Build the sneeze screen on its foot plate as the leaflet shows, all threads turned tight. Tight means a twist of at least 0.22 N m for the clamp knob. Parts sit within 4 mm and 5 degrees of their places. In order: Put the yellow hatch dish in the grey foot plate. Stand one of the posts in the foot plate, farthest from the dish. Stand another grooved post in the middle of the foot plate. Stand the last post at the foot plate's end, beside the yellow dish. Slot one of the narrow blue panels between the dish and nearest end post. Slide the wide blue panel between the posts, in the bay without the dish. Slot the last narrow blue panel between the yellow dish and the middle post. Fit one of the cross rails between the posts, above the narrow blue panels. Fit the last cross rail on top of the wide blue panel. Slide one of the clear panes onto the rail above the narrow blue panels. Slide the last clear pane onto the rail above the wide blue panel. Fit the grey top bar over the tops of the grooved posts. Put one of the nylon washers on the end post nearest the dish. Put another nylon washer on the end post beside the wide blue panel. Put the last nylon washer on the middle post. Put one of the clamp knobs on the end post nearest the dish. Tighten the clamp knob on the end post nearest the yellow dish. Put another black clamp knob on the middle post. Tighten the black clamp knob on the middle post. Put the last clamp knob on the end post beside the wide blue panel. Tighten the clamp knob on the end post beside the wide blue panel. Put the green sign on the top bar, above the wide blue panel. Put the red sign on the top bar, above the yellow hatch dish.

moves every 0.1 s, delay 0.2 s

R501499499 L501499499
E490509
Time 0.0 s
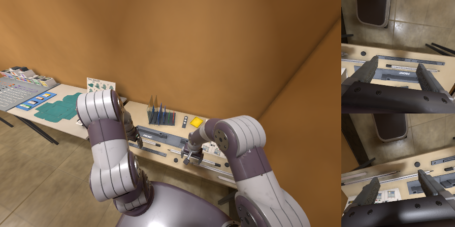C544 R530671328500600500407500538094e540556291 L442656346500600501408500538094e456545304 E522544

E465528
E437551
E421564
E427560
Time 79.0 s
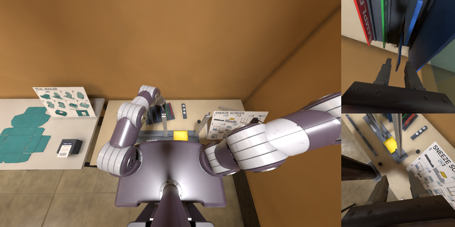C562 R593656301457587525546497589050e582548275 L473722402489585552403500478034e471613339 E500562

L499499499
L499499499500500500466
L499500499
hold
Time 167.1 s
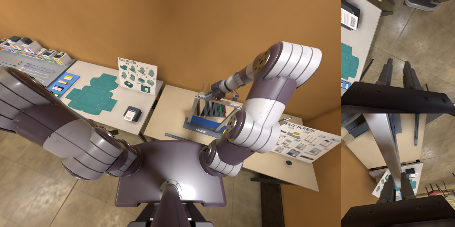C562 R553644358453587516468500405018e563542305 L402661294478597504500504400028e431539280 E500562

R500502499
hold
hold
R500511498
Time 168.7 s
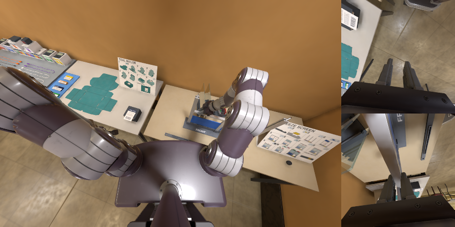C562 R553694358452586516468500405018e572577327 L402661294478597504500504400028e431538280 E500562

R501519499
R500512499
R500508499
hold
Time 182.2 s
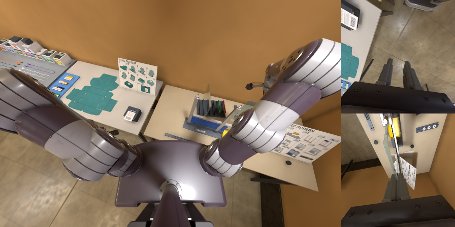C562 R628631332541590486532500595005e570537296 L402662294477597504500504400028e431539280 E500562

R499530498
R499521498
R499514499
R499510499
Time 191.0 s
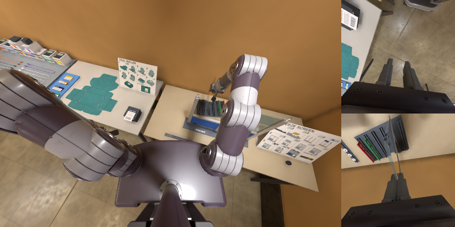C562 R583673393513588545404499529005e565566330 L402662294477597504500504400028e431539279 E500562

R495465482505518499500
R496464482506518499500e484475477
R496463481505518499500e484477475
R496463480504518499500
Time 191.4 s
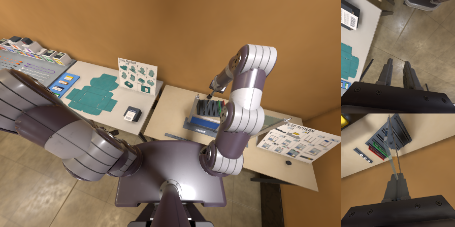C562 R581658386527585545416498554005e558553322 L402662294477597504500504400028e431539280 E500562

R495462481505519498500
R495462482504519498500
R495461482503518499500
R495459482503518500500
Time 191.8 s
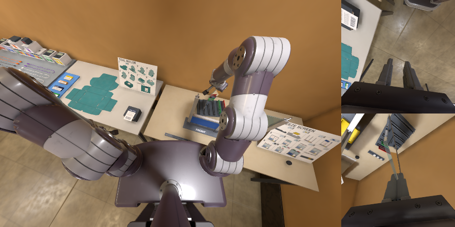C562 R578642377541582540435496575005e551542312 L402661294477597504500504400028e431539280 E500562

R494457482502519500500
R494457482501519500500
R493456482501518501500
R492457482501518502500
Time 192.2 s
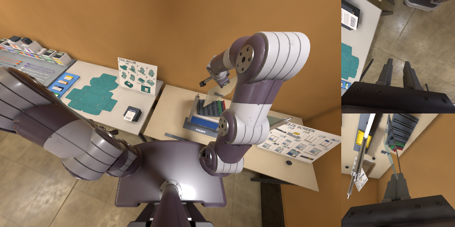C562 R575626369550582527459495591005e546535301 L402661294477597504500504400028e431539280 E500562

R492455481500519502500
R493454480500518502500
R493453480500518502500
R493452480500518502500
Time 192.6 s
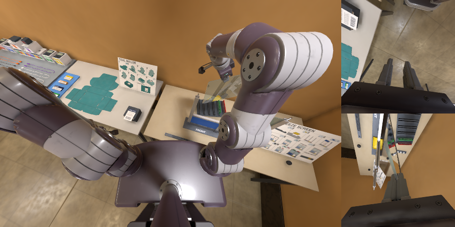C562 R572607361552585512486495599005e545531293 L402661294477597504500504400028e431539280 E500562

R492452481500518503500
R491458481499518504500
R491467481499517504500
R492478485499513505500
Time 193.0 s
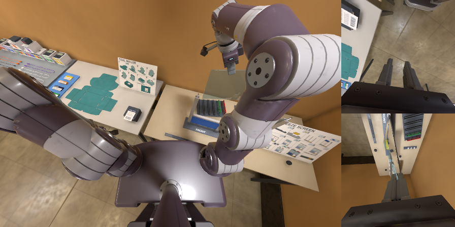C562 R568587353548588496513497599005e544529287 L402661294477597504500504400028e431539280 E500562

R494488490500510505500
R497494494
R499497497500502500500
hold
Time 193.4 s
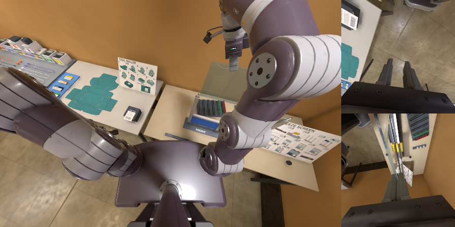C562 R564580348540591487531500595005e545529287 L402661294478597504500504400028e431539280 E500562

hold
R501498499
hold
R502498498500500499500
hold
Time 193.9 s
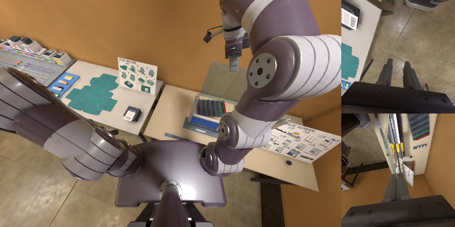C562 R564580347539591487532500595005e545529287 L402661294478597504500504400028e431539280 E500562

hold
hold
R501505500
R502511502
R502515505499500499500
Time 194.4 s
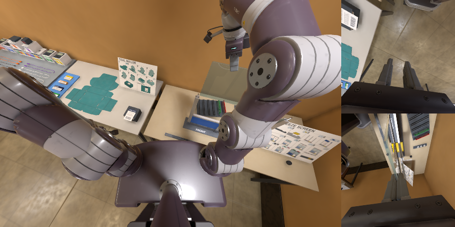C562 R565580347540591487532500595005e545529287 L402661294478597504500504400028e431539280 E500562

R503515508
R503513509500500499500
R502510508
R501507505
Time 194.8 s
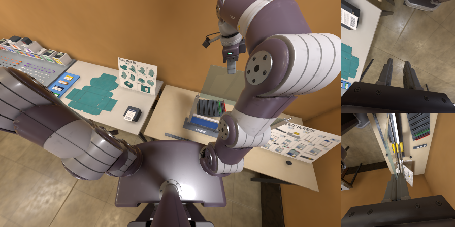C562 R565585349540590486532500595005e545529290 L402661294478597504500504400028e431539280 E500562

R501504502
hold
hold
hold
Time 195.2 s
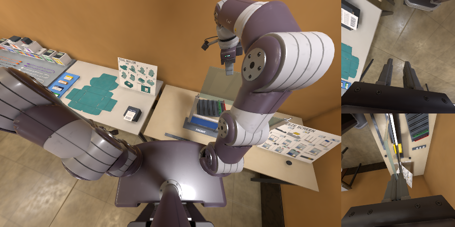C562 R566590353541590487532500595005e545531293 L402661294478597504500504400028e431539280 E500562

hold
hold
R500499499
hold
hold
R500498498
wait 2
R500500499
R501503499
R501505499
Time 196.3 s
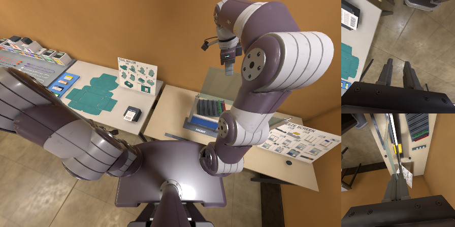C562 R566590353541590487532500595005e545531293 L402661294478597504500504400028e431539280 E500562

R500505498
R500505498
R500504499
hold
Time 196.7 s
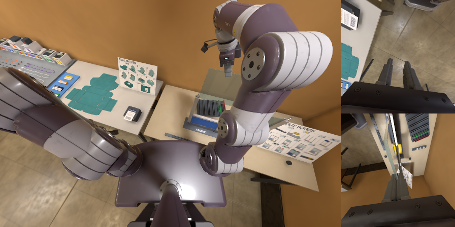C562 R566593353541590487532500595005e545531293 L402661294478597504500504400028e431539280 E500562

hold
hold
R501509498
R501521498
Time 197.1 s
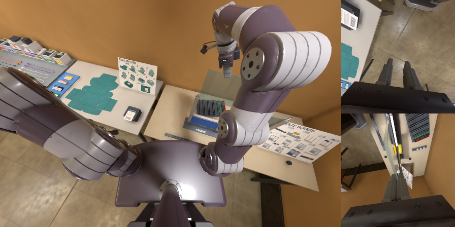C562 R566595353541590487532500595005e545531293 L402661294478597504500504400028e431539280 E500562

R500531498
R500538499
R500541499
R500542498
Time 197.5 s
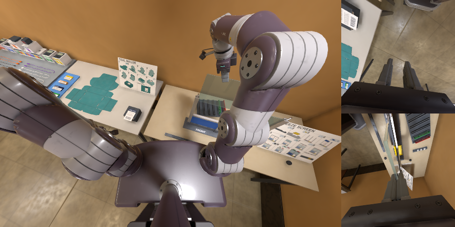C562 R566603353541590487532499595005e545531295 L402661294478597504500504400028e431539280 E500562

R500542498
R500542498
R500542498
R500541498
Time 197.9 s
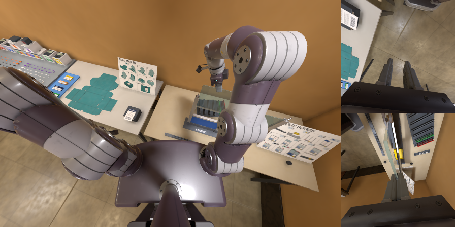C562 R566623353541590487532499595005e545535302 L402661294478597504500504400028e431539280 E500562

R500536498
R500530498
R500522498
R500515498
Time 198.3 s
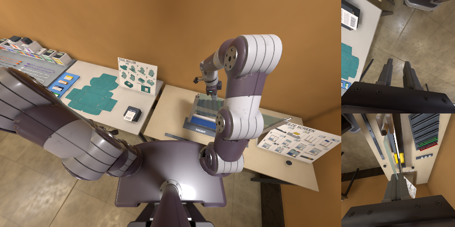C562 R566641353541590487532499595005e544541311 L402661294478597504500504400028e431539280 E500562

R500510498
R500506498
R500502498
hold
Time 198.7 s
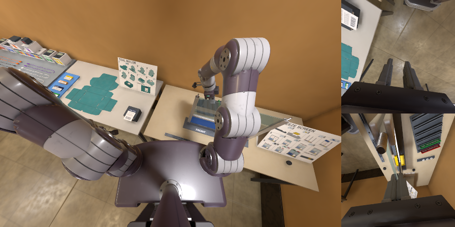C562 R566650353541590487532500595005e544545316 L402661294478597504500504400028e431539280 E500562

hold
hold
R501502499500500500523
hold
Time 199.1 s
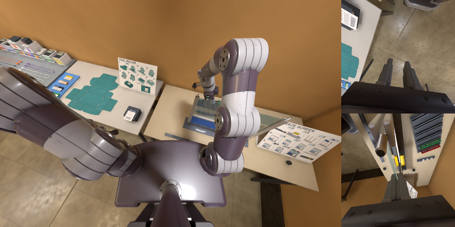C562 R566650353541590487532499595005e544545316 L402661294478597504500504400028e431539280 E500562

hold
hold
R500494499
R500485499
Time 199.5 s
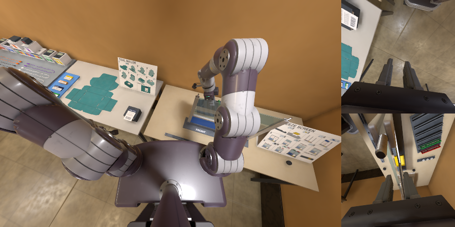C562 R566651353541590487532499595028e544546316 L402661294478597504500504400028e431539280 E500562

R499477496
R498473493
R495479485499500499528
R489492474
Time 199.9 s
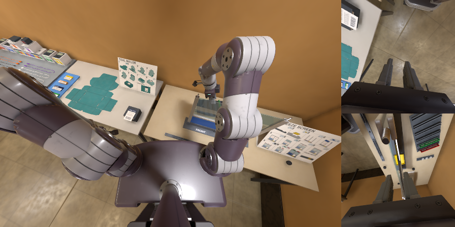C562 R566644352541590487532499595028e544543313 L402661294478597504500504400028e431539280 E500562

R486511469
R485528470499501499500
R487540475498501499500
R490548483
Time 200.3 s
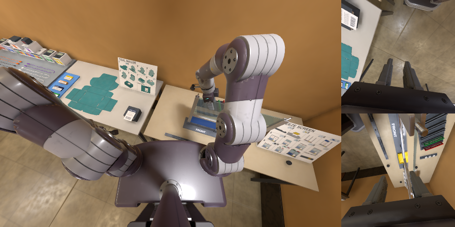C562 R562642343542590487531499595056e542538306 L402661294478597504500504400028e431539280 E500562

R492552488
R492553489
R492552489500500501500
R492552487
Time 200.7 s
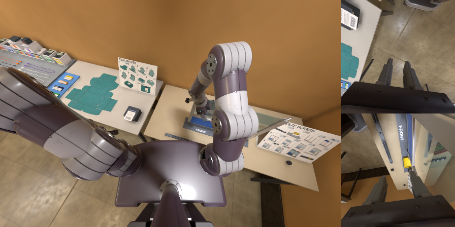C562 R556665335543589484532501595056e537548317 L402661294478597504500504400028e431539280 E500562

R491552486500500501500
R491551486500499501500
R492551486
R493551486
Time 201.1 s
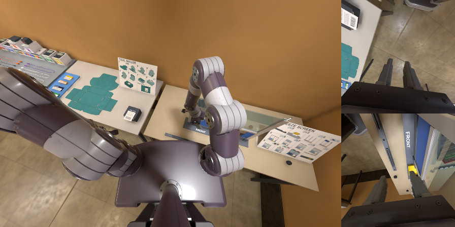C562 R552689329543589483532502595056e531567328 L402661294478597504500504400028e431539280 E500562

R493551485501500502500
R493551485
R493550485502499502500
R494550484503499502500
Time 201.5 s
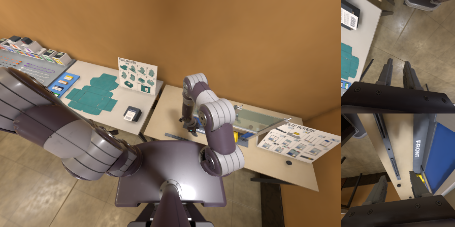C562 R549712323542589483532503595056e525589333 L402661294478597504500504400028e431539280 E500562

R494544485
R496535488502499502500
R497523492
R499509496
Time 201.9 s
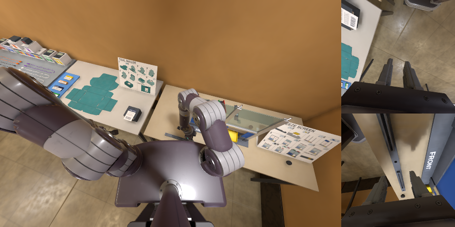C562 R547733316542590485531501595056e521610331 L402661294478597504500504400028e431539280 E500562

hold
hold
R500500500
hold
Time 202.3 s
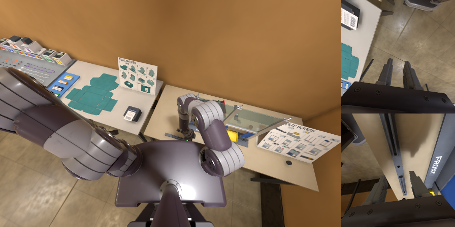C562 R546737315541590487531500595056e520616329 L402661294478597504500504400028e431539280 E500562

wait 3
R501499500
hold
R501500500
hold
hold
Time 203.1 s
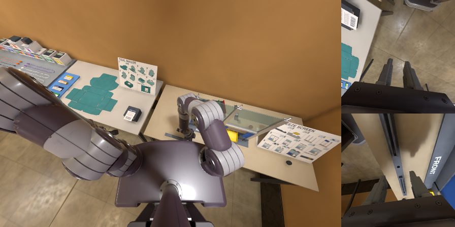C562 R546737315540591487531500595056e520616329 L402661294478597504500504400028e431539280 E500562

R504507500501500500500
R507515499
R509522498501499500500
R510525499502499500500
R511524498
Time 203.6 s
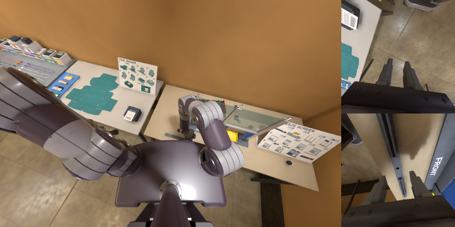C562 R548741315541590487531500595056e522620328 L402661294478597504500504400028e431539280 E500562

R509520497
R506514497
R504509498
hold
